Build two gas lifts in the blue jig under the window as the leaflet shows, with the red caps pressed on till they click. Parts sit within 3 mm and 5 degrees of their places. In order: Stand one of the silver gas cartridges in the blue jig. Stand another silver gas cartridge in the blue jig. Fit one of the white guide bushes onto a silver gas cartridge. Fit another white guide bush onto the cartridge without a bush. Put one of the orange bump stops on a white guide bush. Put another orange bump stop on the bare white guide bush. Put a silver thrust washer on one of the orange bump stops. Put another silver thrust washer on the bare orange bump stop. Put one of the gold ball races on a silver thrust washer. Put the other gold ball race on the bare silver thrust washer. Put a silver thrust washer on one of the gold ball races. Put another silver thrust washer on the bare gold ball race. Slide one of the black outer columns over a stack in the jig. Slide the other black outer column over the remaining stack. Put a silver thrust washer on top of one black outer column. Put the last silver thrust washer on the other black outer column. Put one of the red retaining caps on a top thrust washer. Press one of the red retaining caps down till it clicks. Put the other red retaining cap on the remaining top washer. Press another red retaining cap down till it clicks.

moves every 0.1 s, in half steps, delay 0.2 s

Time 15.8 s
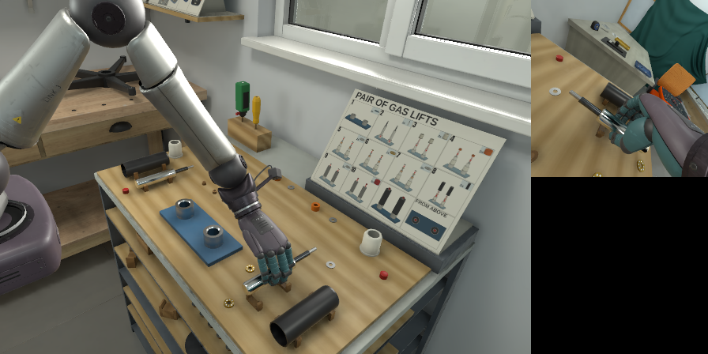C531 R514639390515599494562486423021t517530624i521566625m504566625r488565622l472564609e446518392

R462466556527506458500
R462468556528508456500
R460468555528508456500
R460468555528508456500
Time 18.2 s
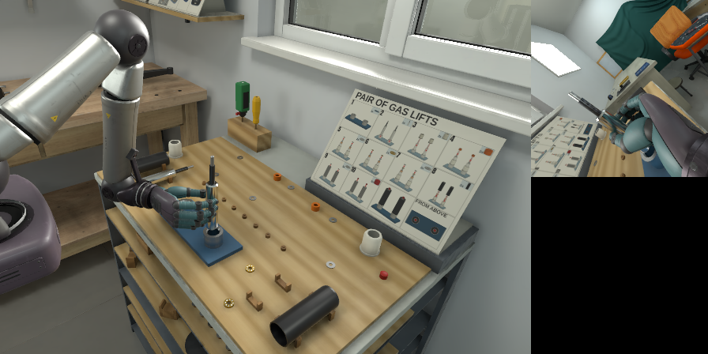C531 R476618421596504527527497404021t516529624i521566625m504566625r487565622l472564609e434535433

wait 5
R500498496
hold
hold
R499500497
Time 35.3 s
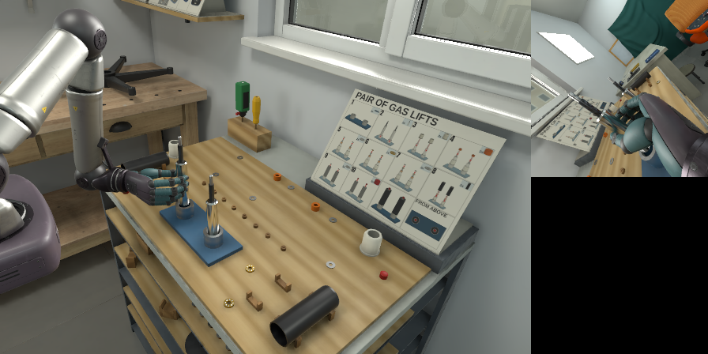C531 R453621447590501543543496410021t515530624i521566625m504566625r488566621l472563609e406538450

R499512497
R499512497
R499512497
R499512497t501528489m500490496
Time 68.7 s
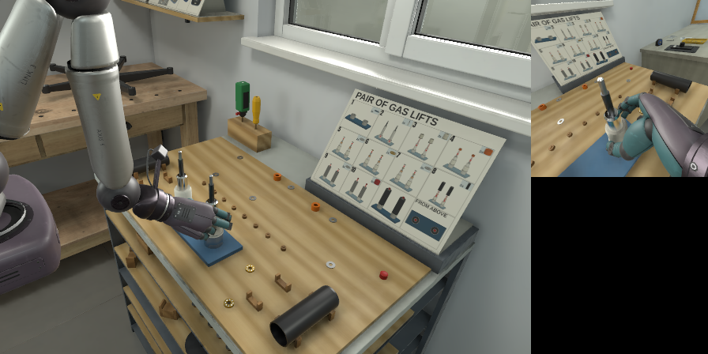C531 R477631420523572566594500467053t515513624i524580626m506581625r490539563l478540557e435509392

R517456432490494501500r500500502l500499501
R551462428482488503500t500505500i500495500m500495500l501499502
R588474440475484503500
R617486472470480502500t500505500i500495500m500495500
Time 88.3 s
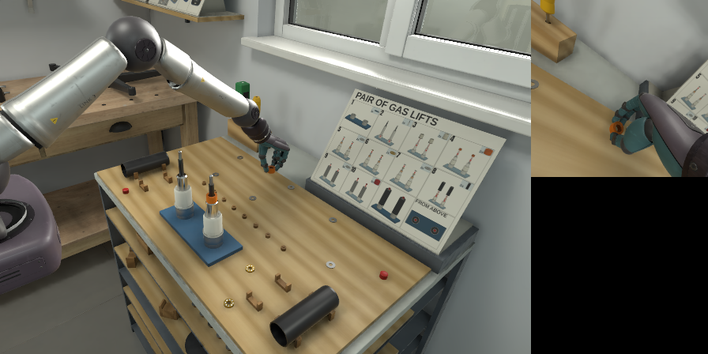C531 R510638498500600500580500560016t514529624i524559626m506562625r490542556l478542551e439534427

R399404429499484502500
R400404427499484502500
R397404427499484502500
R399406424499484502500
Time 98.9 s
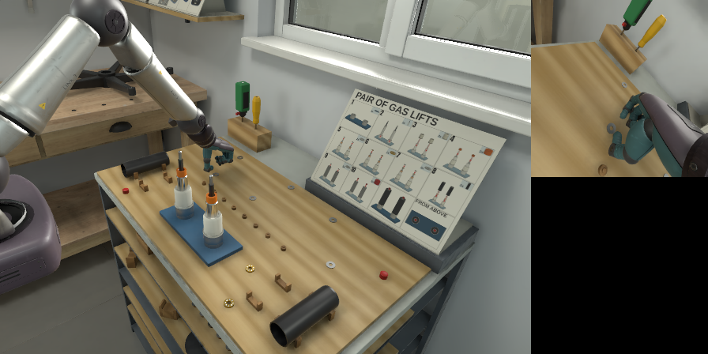C531 R468647505500600500557500582015t517526606i517568608m506544574r490540566l478539560e424527434

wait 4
R498516499
R497532498
R497542498499502502500
R498538496
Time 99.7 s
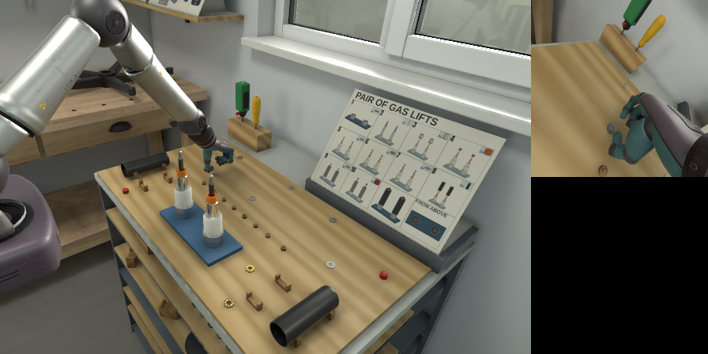C531 R468648505500600500557500582015t517526606i517568608m506544574r490540566l478539560e425527434

R499524497
hold
hold
Rt500505500i500495500
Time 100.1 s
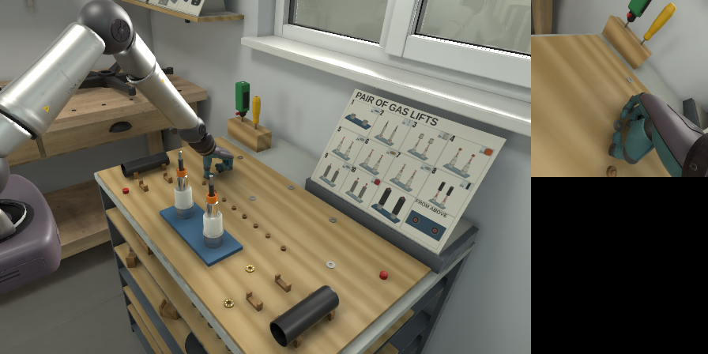C531 R467654505499600499557501582015t517526606i517568608m506544574r490540566l478539560e425531437

hold
Rt501504500
Rt501502500i501495500
hold
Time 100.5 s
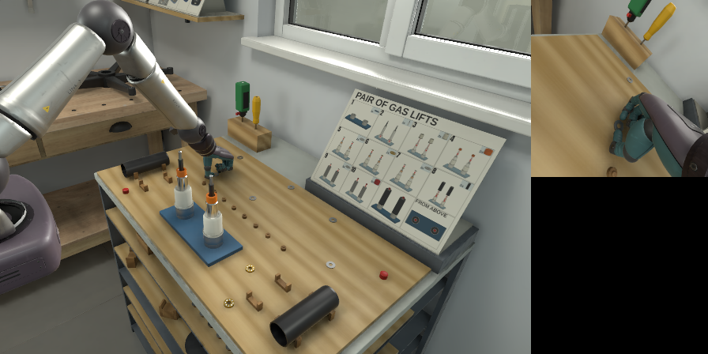C531 R468654505499600499558501582009t517530607i518564607m506544574r490540566l478539560e425532437

Rt500502500i501495501
Rt500499499i500499499
Rt500502498i500497498m500500498r500500498l500500498
Rt500503498i500496498m500500497r500500497l501500497
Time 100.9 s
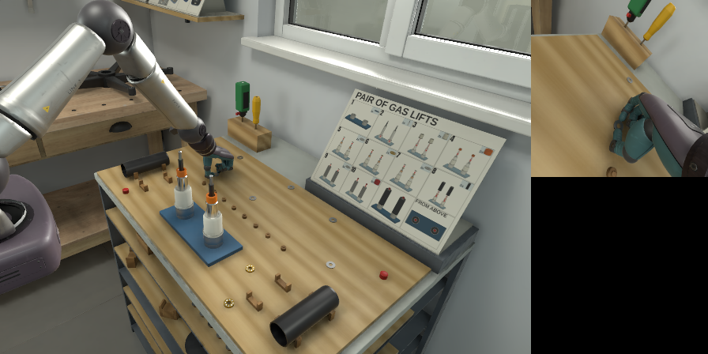C531 R468654505499600500558501582007t518531607i518562608m506544574r490540566l478539560e425531437

R499500497i500497499m500500497r500500497
Rt500504498i501495498m500500497r500500497l501501497
Ri501495498m500500497r500500497
Rm500500497r500500497l501500498
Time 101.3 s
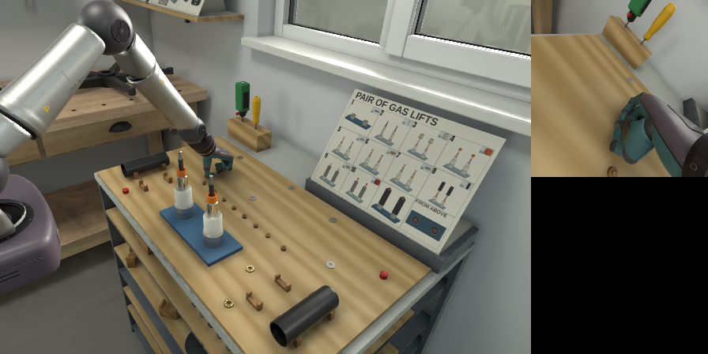C531 R467654505499600499558501582007t518531606i518562607m507544571r490540563l479539557e425531437

Rm500500497r500500497l500500498
hold
Rm500500497r500501497l500500498
R499492497
R499480494m500500497l500501498
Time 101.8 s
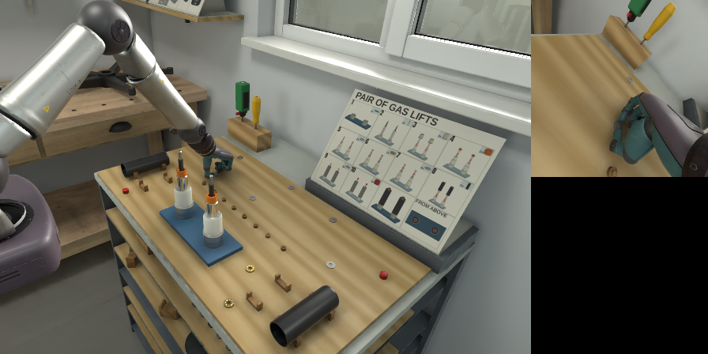C531 R467654505499600499558501582007t518531606i518562607m507544567r490540559l479540554e425532437

R497460486
R491440473m500501498r499501499
R482420450
R472406432
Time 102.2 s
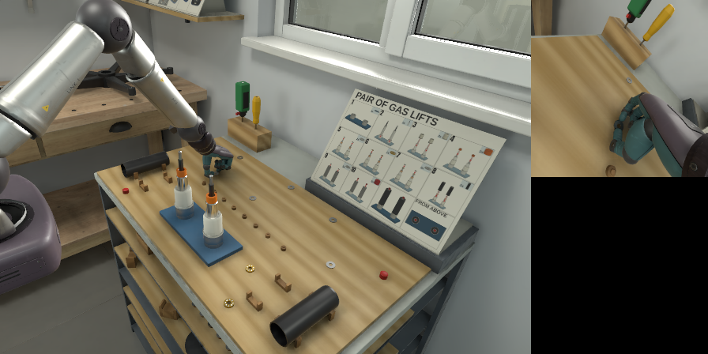C531 R467652505499600499558501582007t518531606i518562608m507544564r490541557l478541552e425530436

R466398419r500502499l500501499
R459394412
R456394408
R456394406
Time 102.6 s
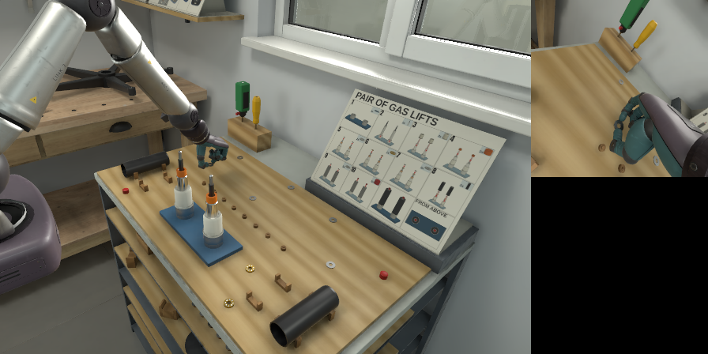C531 R464639496499600500558501582008t518531606i518562608m507545563r490542556l478541551e421517426

R458396402
R461398402500498500500
R464400397
R469402393
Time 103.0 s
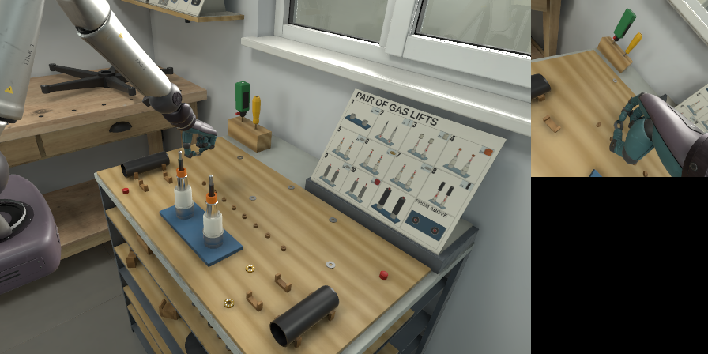C531 R457622482499600500558501582008t518531606i518562608m507545563r490543556l478542551e413503410

R478408389
R489418387
R503442391e428480412
R513466402
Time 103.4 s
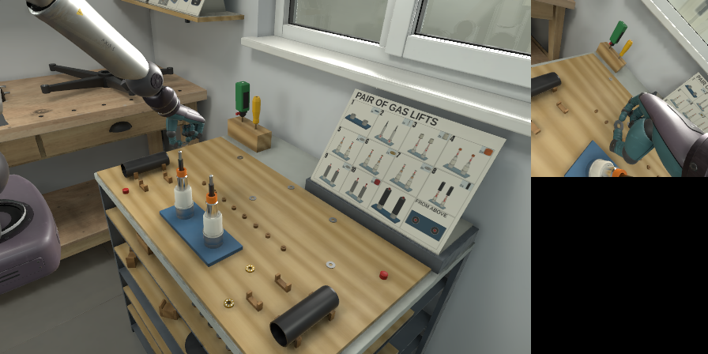C531 R452605464500600500557500582008t518531606i518562608m507545563r490543556l478542551e401493383

R517492428499498502500
R517508451
R512512474
hold
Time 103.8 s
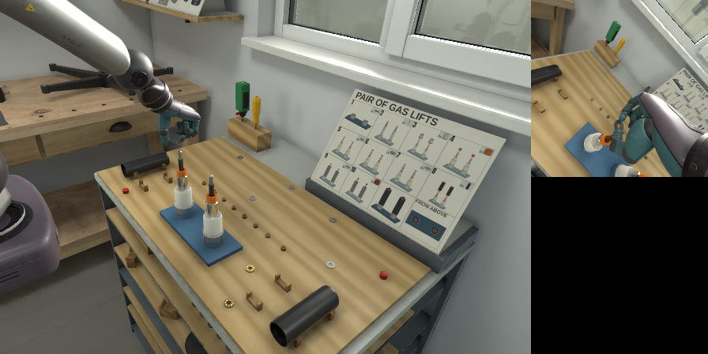C531 R453600449499600500557500582008t518531606i518562608m507545563r490543556l478542551e395491375

hold
hold
hold
hold
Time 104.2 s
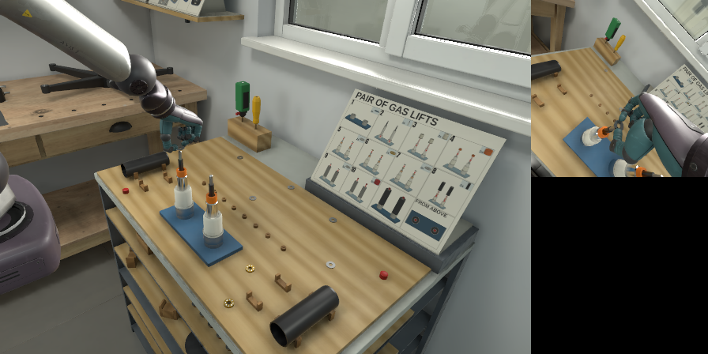C531 R454601447499600500557501582008t518531606i518562608m507545563r490543556l478542551e396491375

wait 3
R499502497
R498504496
R498508496
R497510498
R498512499
R498514499
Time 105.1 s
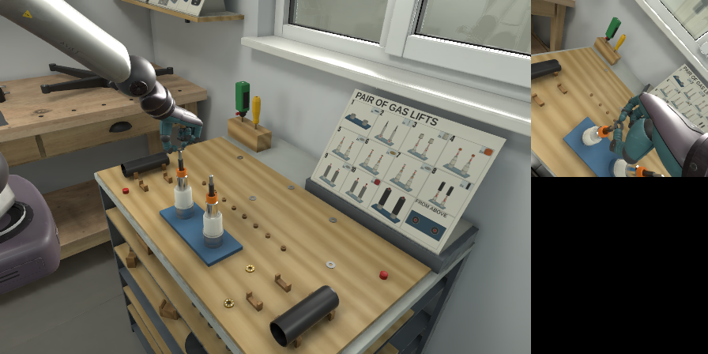C531 R454602447499600500557501582008t518531606i518562608m507545563r490543556l478542551e396491375

R499514497
R499514497
R499512497
R499512497
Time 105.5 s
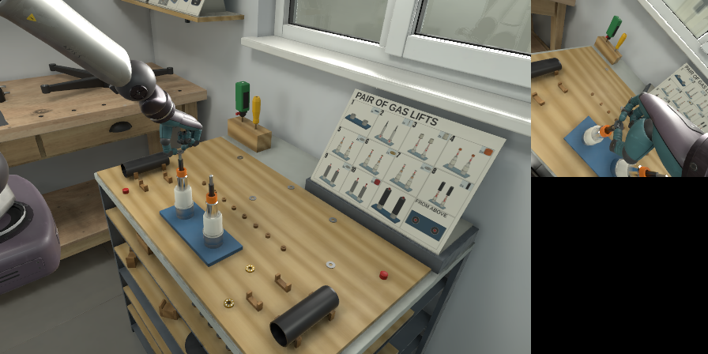C531 R454604447499600500557501582008t518531606i518562608m507545563r490543556l478542551e399492375

R499514497
R499514497
R499514497
R498512499
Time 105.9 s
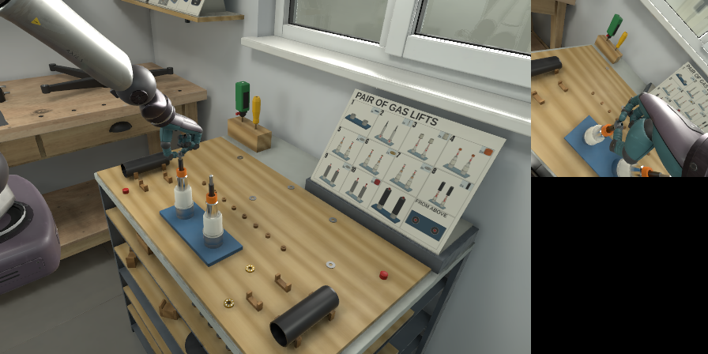C531 R454606447499600500557501582008t518531606i518562608m507545563r490543556l478542551e400492376

R498510499
hold
hold
hold
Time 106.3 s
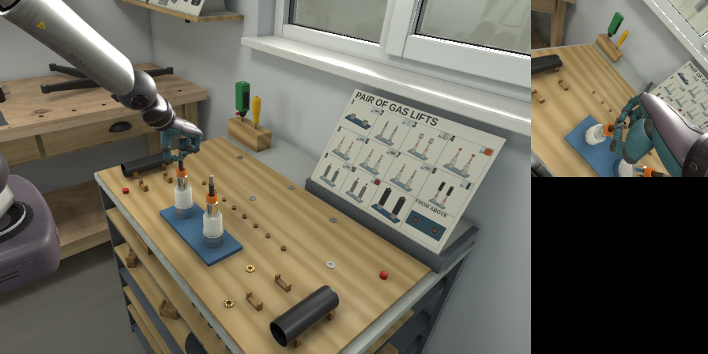C531 R454608447499600500557501582008t518531606i518562608m507545563r490543556l478542551e403492376

Rt500502499i500496498
Rt500501500i500499500
R499498497t500499500i500501500
Rt500496500i500503500
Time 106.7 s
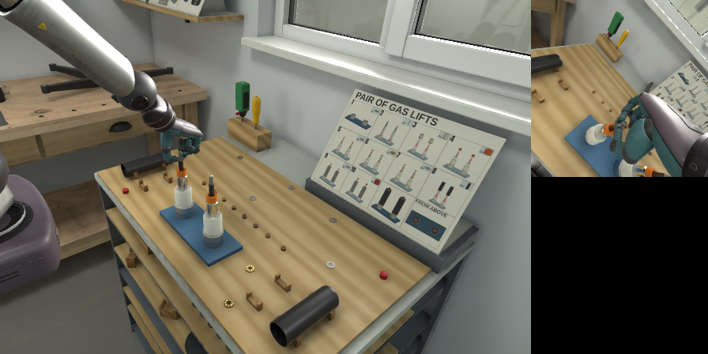C531 R454609447499600500557501582008t518531606i518562608m507545563r490543556l478542551e403492376

Ri500504500
Rm500499503r500498502l500499502
Rm500499506r500497504l500499503
Rr500498507l501498506
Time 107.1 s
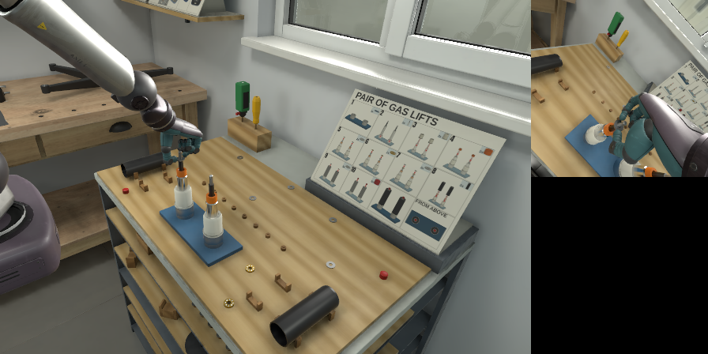C531 R454609447499600500557501582012t518528606i518565608m507545563r490543556l478542551e403492376

R501496498m500500506l501499504
R499480497m500500506r500500503l500500502
R504464498r500500502l500500502
R523462493r500500502
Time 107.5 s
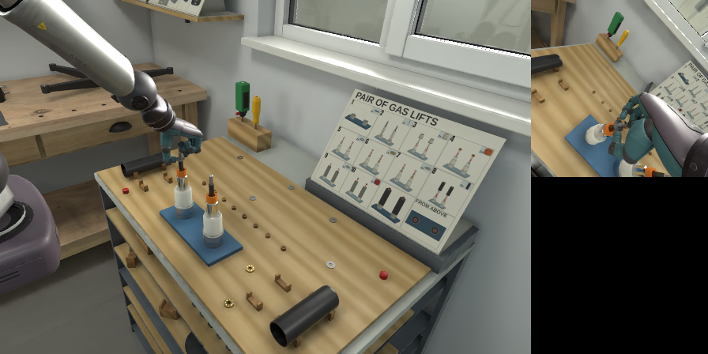C531 R454609447499600500557501582013t518527606i518566608m507544569r490541562l478540556e403492376

R546476491t499499500i499502500r500500502
R574512495r500500502l500500501
R595546503
R601570524l501500501
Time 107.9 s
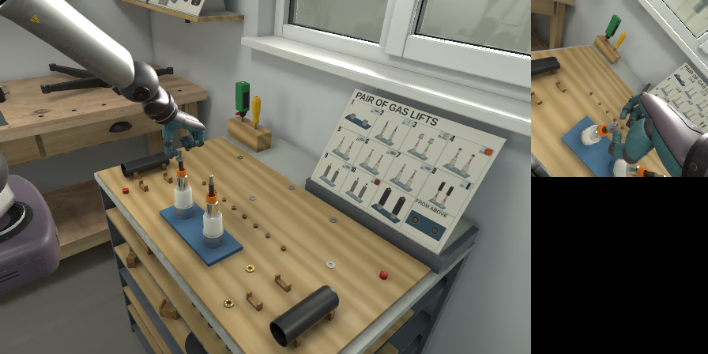C531 R457604446499600500557501582013t518527606i518567608m507544574r490541565l478540558e400492375

R601582543500502500500
R593584559500506500500
R586586569499510497500l500499501
R580588575499514497500
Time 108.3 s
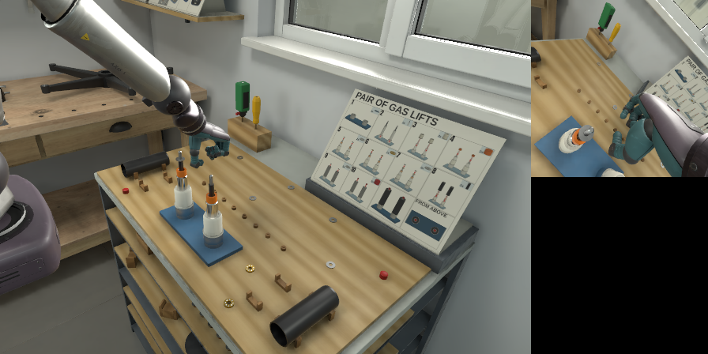C531 R474614450498600500557501582015t517526606i517568608m507544574r490540566l479540559e423500381

R578590575499516497500
R574592573499518497500
R572592569501518498500
R563588561501516498500
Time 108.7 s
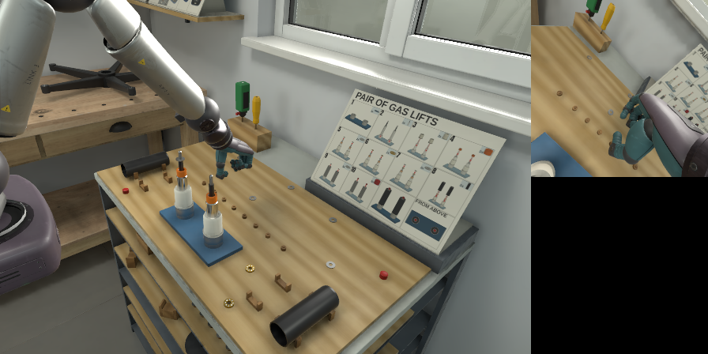C531 R486626460498600499562502579015t517526606i517568608m507544574r490540566l479539560e433508393

R553580550502514497500
R537564535
R520550520501506498500
R509530508501504498500
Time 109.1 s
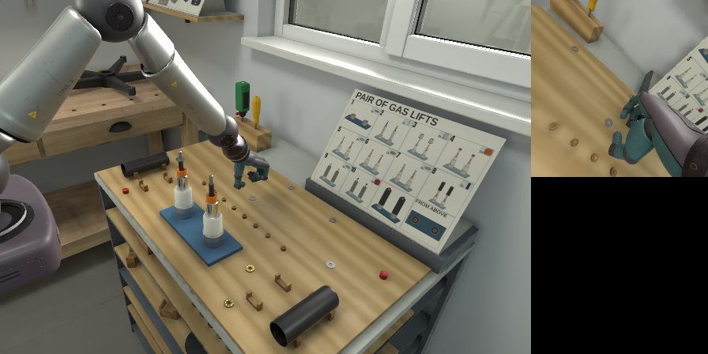C531 R496641470498600499568502573015t517526606i517568608m507544574r490540566l479539560e441520408

hold
hold
hold
hold
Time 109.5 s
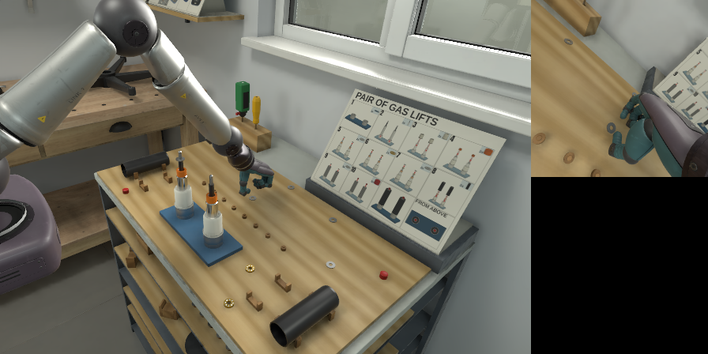C531 R499647473499600500570501571015t517526606i517568608m507544574r490540566l479539560e444526412

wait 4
R500516500
R499532502
R499542502
R500538500
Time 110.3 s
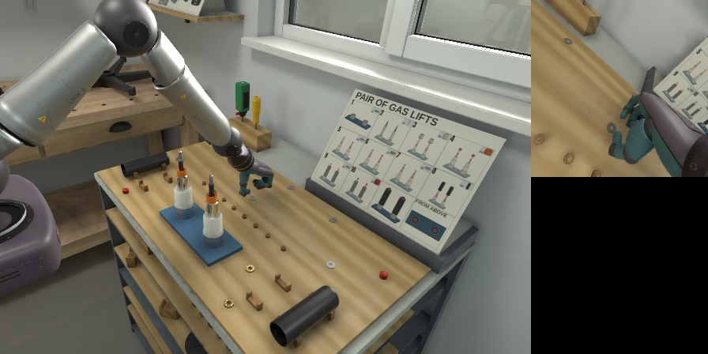C531 R499648473499600500571501571015t517526606i517568608m507544574r490540566l479539560e444526413

hold
R499512497
hold
Rt501505500i501495500
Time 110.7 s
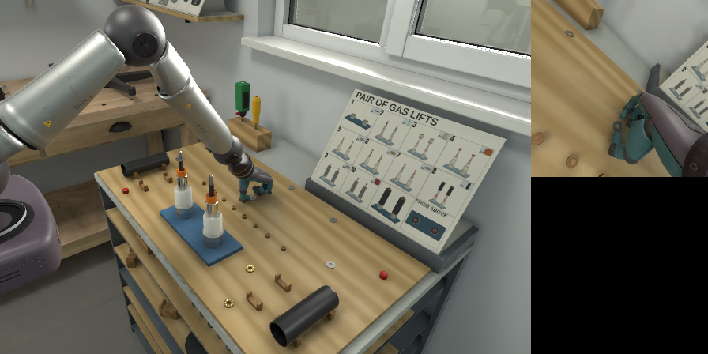C531 R499654474499600500570501571015t517526606i517568608m507544574r490540566l479539560e447531414

hold
hold
Rt500502500i500495501
hold
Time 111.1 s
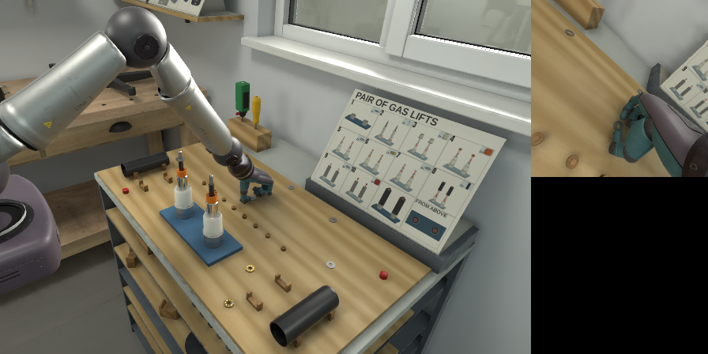C531 R499654474499600500571500571010t518529607i518565607m507544574r490540566l479539560e447531414

Rt500502500i500498500
Rt500500499l500500499
Rt501502498i501496498m500500497r500500497l501501498
Rl501500497
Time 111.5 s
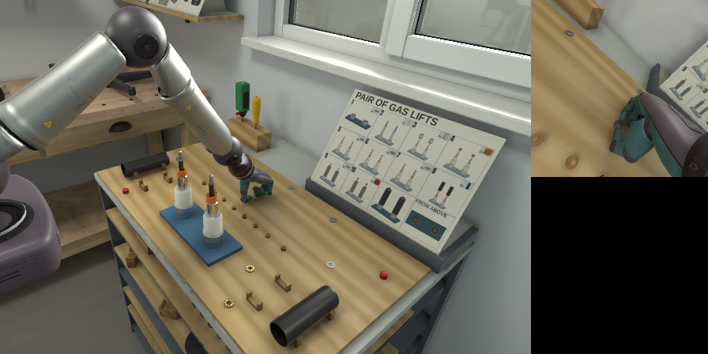C531 R499654474499600500571500571007t517531607i518563608m507544574r490540566l479539560e447531414

Rt501504498i501495498m500500497r500500497l501501497
Rt500504498m500500497r500500497
Rm500500497r500500497l501500498
Rm500500497r500500497l500500498
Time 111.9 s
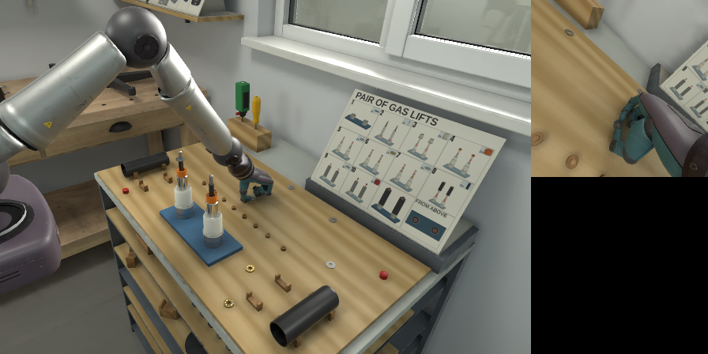C531 R499654474499600500571500571007t518531606i518562607m507544571r490540563l479539557e447531414

Rm500500497r500500497l500500498
hold
R497500498m500500497r500501497l500501498
R497492498
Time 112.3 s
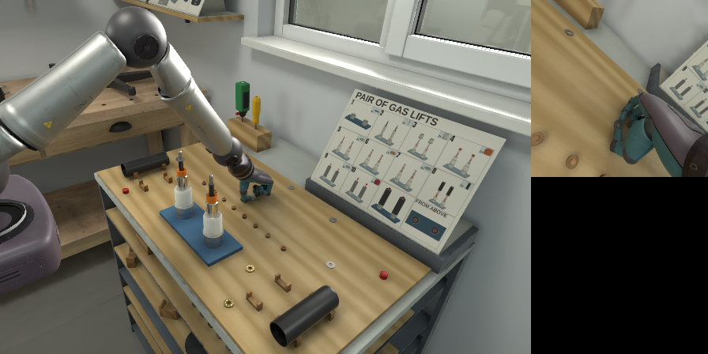C531 R499654474499600500571500571007t517531606i518562607m507544566r490540559l479540554e447531414

R496480495
R492460486m500501498r500501499l500501499
R487440475t500502499i500496499m500501499
R476420456t500501499i500497499m500500501r499501501l500500501
